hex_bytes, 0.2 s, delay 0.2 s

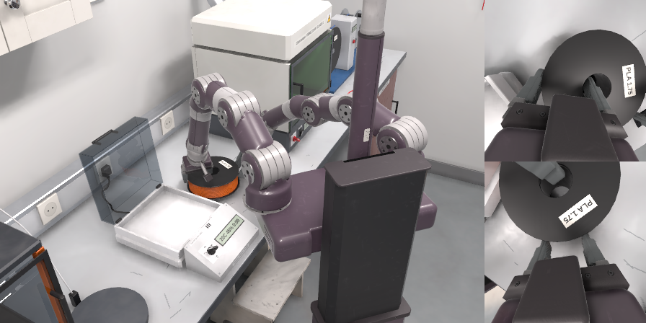R -54 1052 1504, -51 85 -13, -23 1 97, 61. L -213 1046 1464, -13 89 43, 95 -1 31, 80. Camera 1112, -2 56 83, 100 4 0

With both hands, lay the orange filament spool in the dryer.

82B7FD7AC8008008015C982A7FC7A08008008013F2
